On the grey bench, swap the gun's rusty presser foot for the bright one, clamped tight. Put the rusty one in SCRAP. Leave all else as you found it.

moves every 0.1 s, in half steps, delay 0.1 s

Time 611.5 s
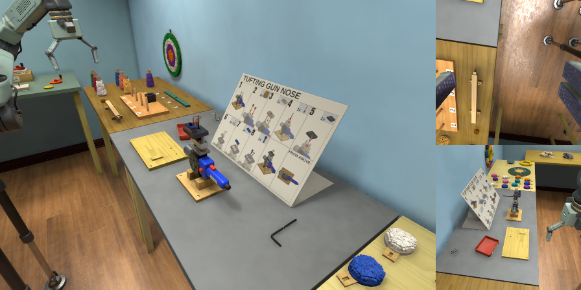C529 R373547472504600500425503434120e295533490

hold
B500499500
B499495500
B498490500
B497486500
B497481500
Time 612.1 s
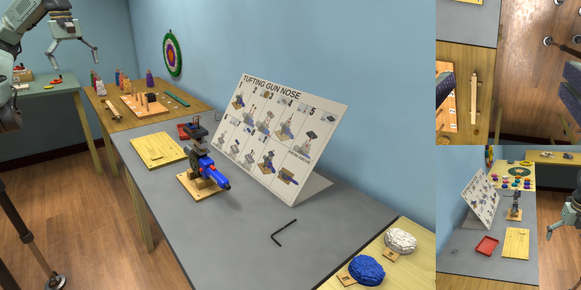C529 R374547470504600499425503434120e296533488

B496477500
B495473500
B495469500
B494465500
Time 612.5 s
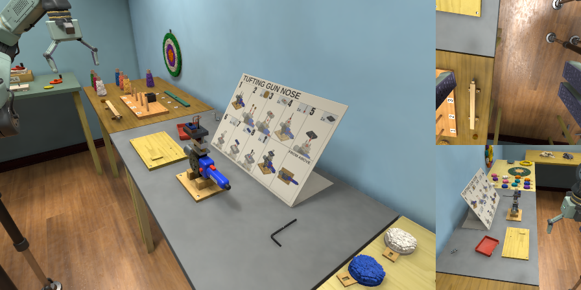C529 R378547461504600500425503434120e300533480

B494463500
B493461500
B493459500
B492457500
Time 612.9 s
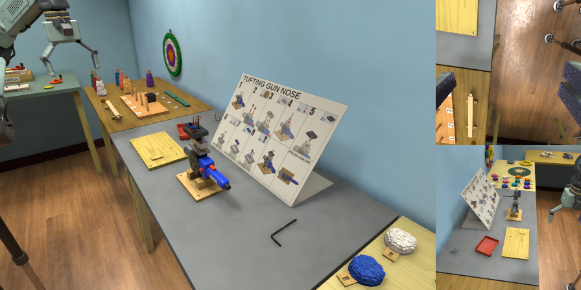C529 R385547447504600500425503434120e307533465

B492457500
B492457500
B493457500
B493457500
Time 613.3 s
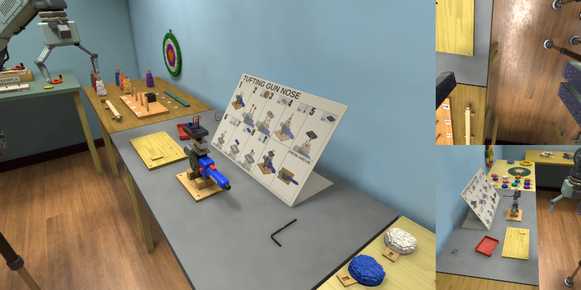C529 R392547430504600500425503434120e314533448

B493459500
B493461500
B493464500
B494466500
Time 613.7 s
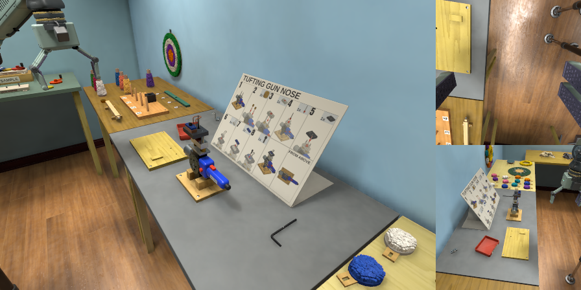C529 R400547413504600500425503434120e322533431

B495469500
B495473500
B496476500
B497480500
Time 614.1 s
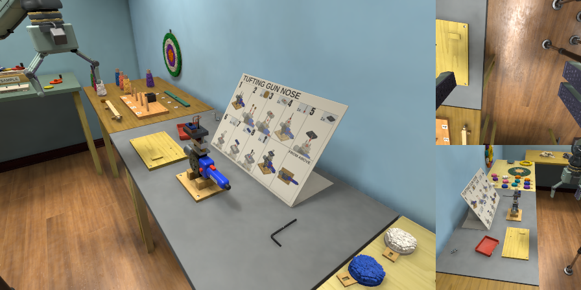C529 R406547400504600500425503434120e328533419

B497485500
B498490500
B499495500
hold
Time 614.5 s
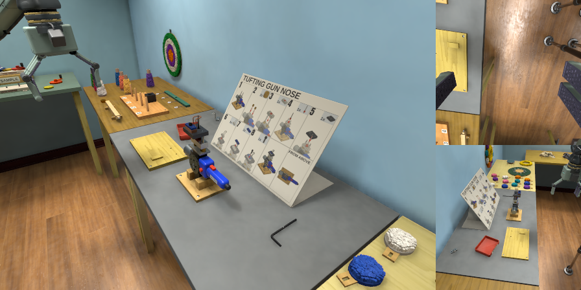C529 R409547394504600500425503434120e331533412

hold
hold
hold
R511502491502504500460
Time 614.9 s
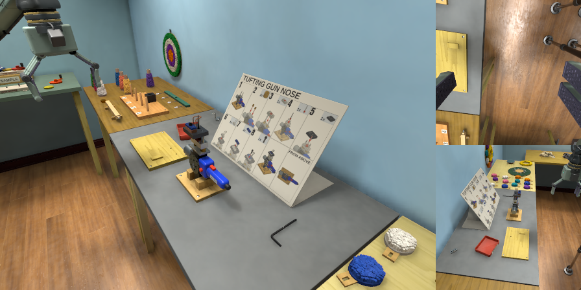C529 R409547394504600500425503434120e331533412

R526504483502510500460
R552508470504520498460
R575514462509526495460
R587518460511530493460
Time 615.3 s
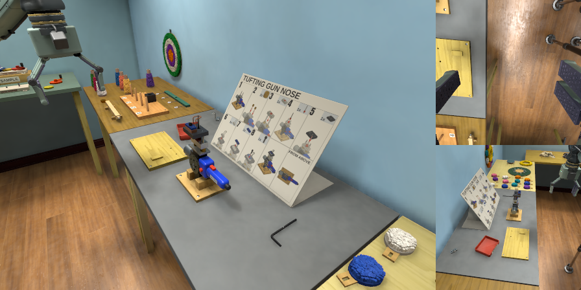C529 R415548390505600501420504441109e337531414

R595520458511534489460
R599522461512534485460e575488511
R601524461512534481460
R601524463512534479466
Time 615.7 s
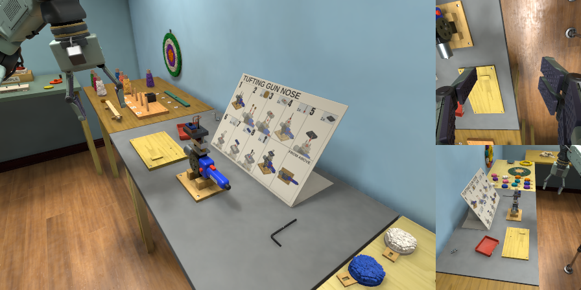C529 R435553381512599508409514462073e354527417

R603524465513534477500
R602526467513536477500e589534518
R602528467512534479500e591542518
R602530469510534485500e586528504
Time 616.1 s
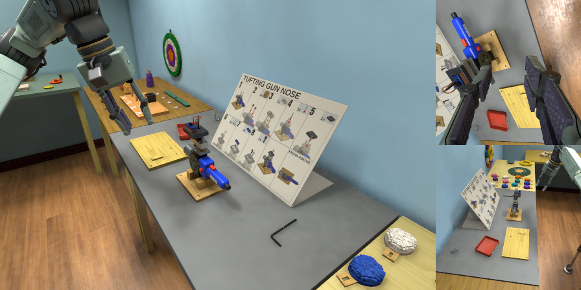C529 R456558374529595512405530488039e371529419

R600530469509534493500e581516493
R598530471508532497500e591532494
R598534473508532497500e597548493
R600538473508532497500e590542486
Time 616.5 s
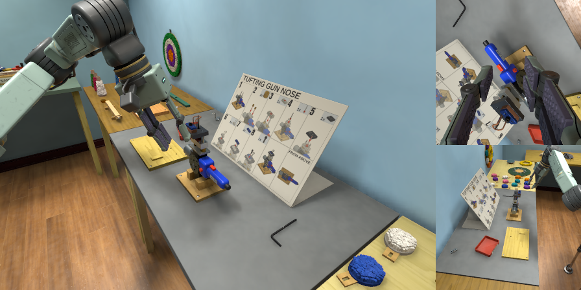C529 R478564367537592510408535514039e391535418

R599540475510532499500
R597540477510532501500
R597542477510534503500
R595546479507532509500
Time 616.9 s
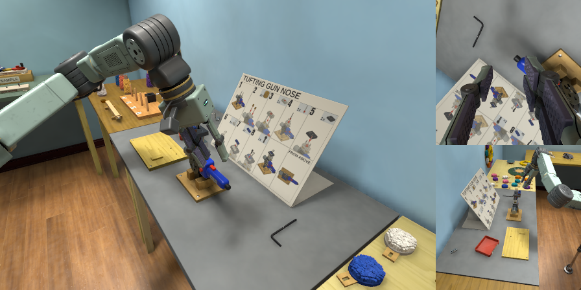C529 R499573361538592507413533538039e409541413

R595550481506532515500
R590554484506534519500
R590560486507534523500
R586566490505534527500
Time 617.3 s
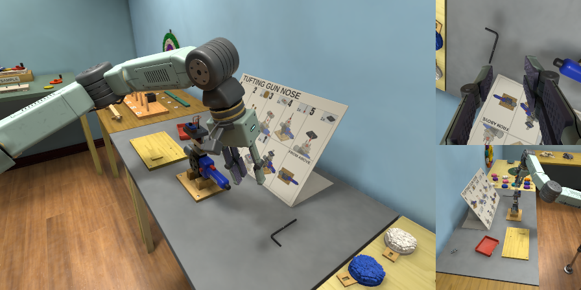C529 R518583356529596503423522559039e427546402

R579570493503532530500
R564574499501530530500
R546568503501526526500
R526554505500516516500
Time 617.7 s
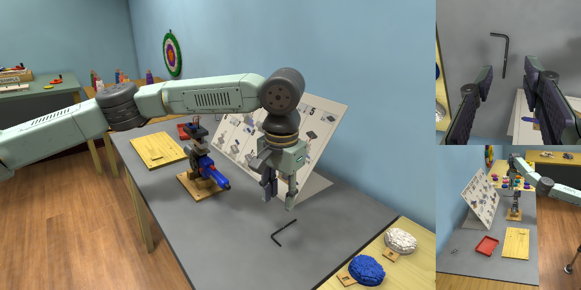C529 R535597354507600500436505577039e446553381

R510540503
R501522506502502500500
hold
hold
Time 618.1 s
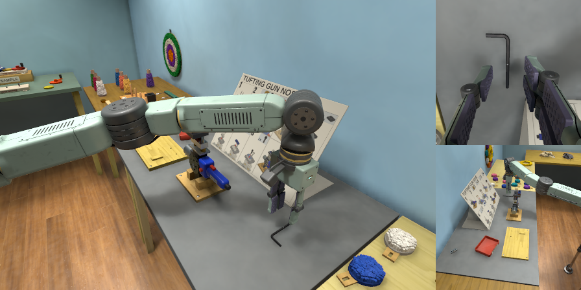C529 R538606355500600500442500581039e451558372

hold
R502510500500500500475
R504524498
R506536499
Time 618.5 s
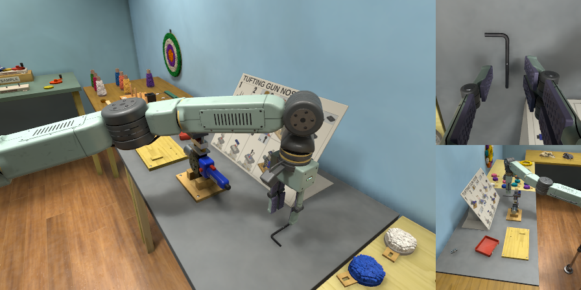C529 R538607355500600500442500582039e451558372

R506542501
R502538500
R500532500
R500520502500500498500
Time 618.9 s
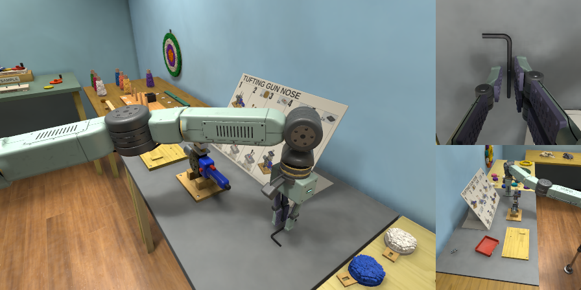C529 R539615355500600500442500582014e451562372

R500514500
R500508500
hold
R500508500498500500486
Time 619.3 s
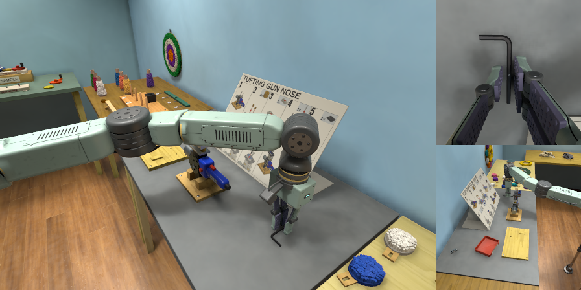C529 R539618355501600500442500582014e451564373

hold
hold
R502506496500502500500
hold
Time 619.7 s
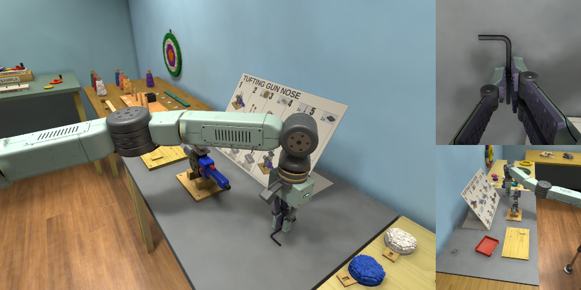C529 R539618356500600500442501581005e451564374

hold
hold
hold
hold
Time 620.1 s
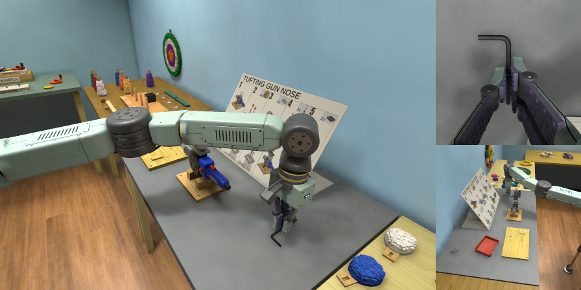C529 R539618355500600500443500582005e451564373

hold
R500494498500496498500
R498482498500492496500
R492462499499484490500
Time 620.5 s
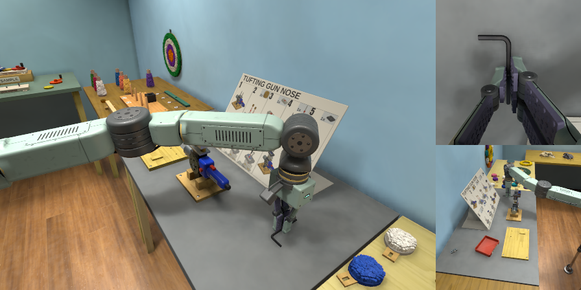C529 R539618355501600500442501581004e451564374

R486446498498474482500
R478428498497460475500
R470414495493452473500
R464404496489446471500
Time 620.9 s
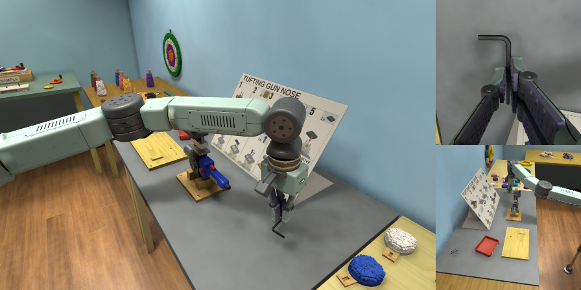C529 R537607355514599501428509569004e444558385

R458402499487444472500
R452406501485444476500
R445408504482444480500
R439412509482444484500
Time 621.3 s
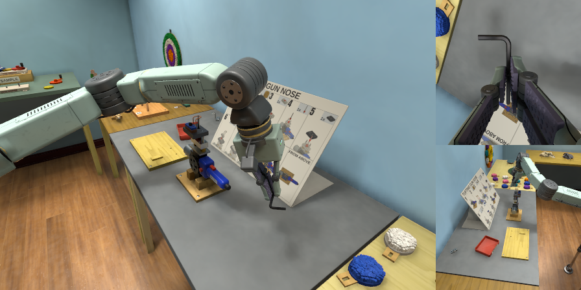C529 R528586354534594502411531533004e431547399

R432416514479444488500
R426430518479446494500e450484533
R415440523478444498500e448492534
R408456530478444500500e440490535
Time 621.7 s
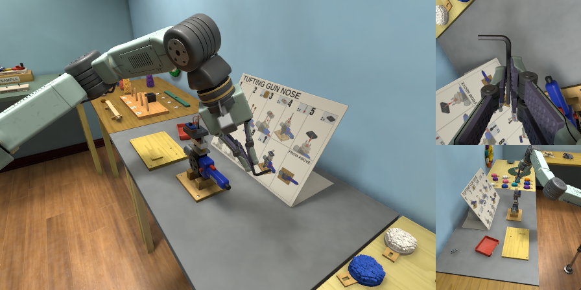C529 R513569357542591505410542491004e418539407

R403468537480444502500e429484536
R403488541480444502500e423492538
R402504545480444502500e419500537
R406520550482444502500
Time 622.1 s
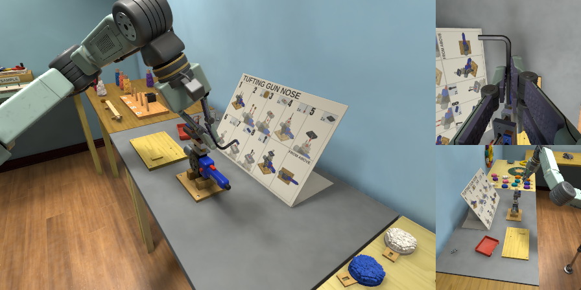C529 R493562364541591508423539449004e403537415

R408532552482442502500
R414544551482444500500
R420554553482444500500
R430560552480444502500
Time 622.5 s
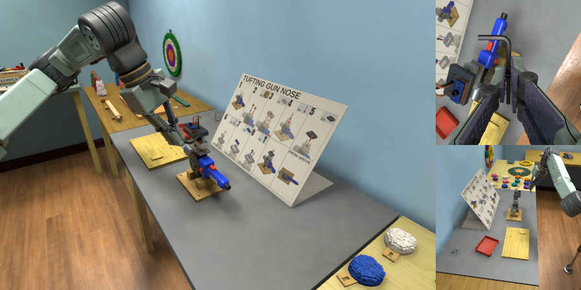C529 R473568374538592512452531418004e384540422

R436568553477444503500e416526515
R442576554475444505500e418532513
R450578553473446503500
R464584550470446503500
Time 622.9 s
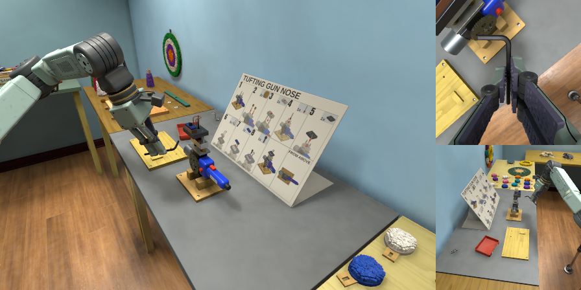C529 R459583386531594511490515402004e366547426

R476588550468446502500
R493588547465448504500
R509584545465452504500
R524568535470458503500
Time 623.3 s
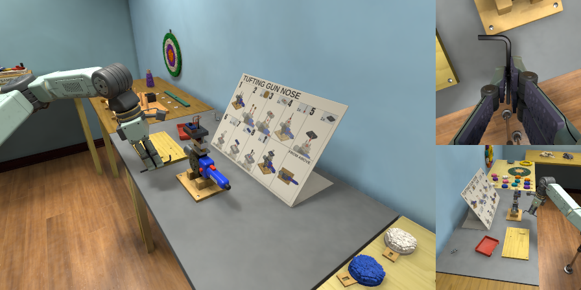C529 R453601396527596499529491405004e354560428

R532550524476466501500
R527532513484480500500
R515522506492490501500
R508510503496496500500
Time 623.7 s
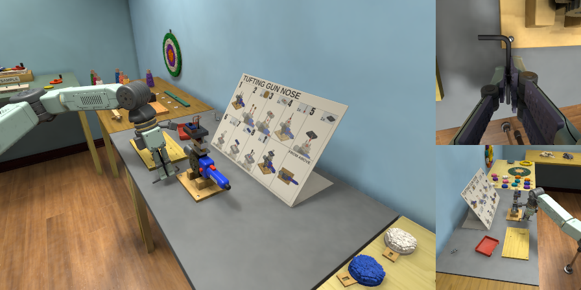C529 R459613402527596487552475418004e355570429

R502502500
hold
hold
R496502500
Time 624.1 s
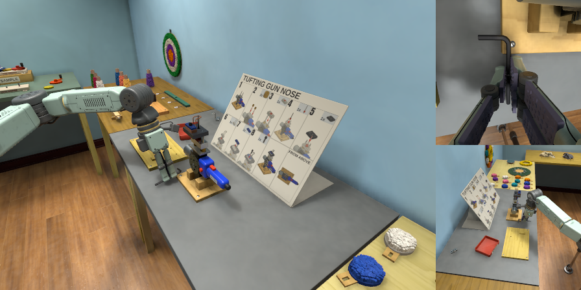C529 R460615402527595486553473420004e356571429

R494506499502500500500
R494508499
R498504500500500500510
R500500500500500500507
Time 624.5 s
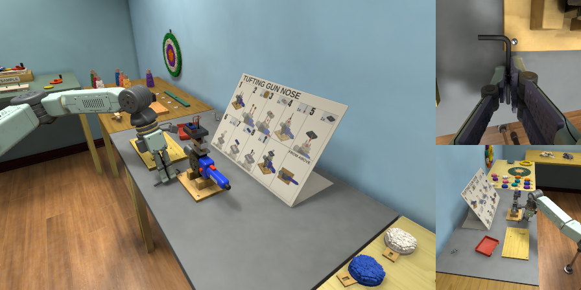C529 R459616402527595487553474419004e355571429

R500500500
hold
R500500500500500502500
R500500500502500504500
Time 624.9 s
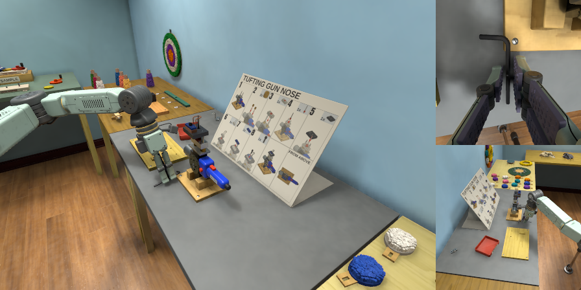C529 R459616402527595487553474419013e355571429

R502502500506500505500
R502502498513500510500
R502504498518500516500
R502504498520500518500
